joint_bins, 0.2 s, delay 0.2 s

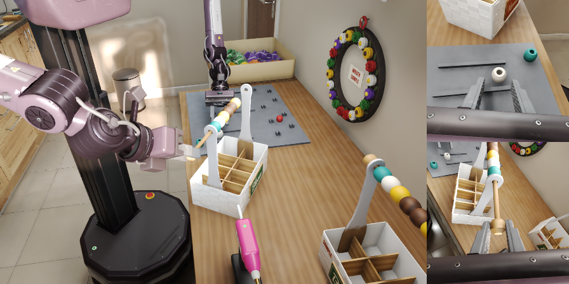R joints 69 63 -93 87 -32 31 11, 547 -209 271, 23 75 -62, 88 11 46, 23. L joints 45 62 -122 86 21 18 -131, 347 235 50, 37 -67 -64, -87 -49 0, 42. Torso joints 888. Base. Camera 874 -604 656, -46 68 -57, 85 53 -5

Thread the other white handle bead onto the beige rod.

128 128 128 128 128 128 128 31 128 127 128 127 128 128 128 98 128 128 128 128
